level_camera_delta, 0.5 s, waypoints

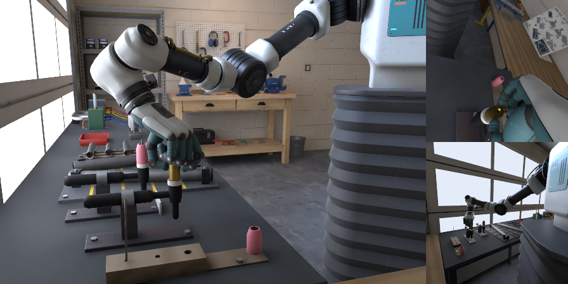R -74 192 631, 0 100 0, 96 0 -30, 13, tips 17 27 107, 17 67 108, 7 43 74, -10 41 66, -21 39 60. Base. Camera 320, 0 20 98, 100 0 0

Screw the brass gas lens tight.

R500500501499502500493t500505500i500494500m500500500r500500500l500500500 B500500500
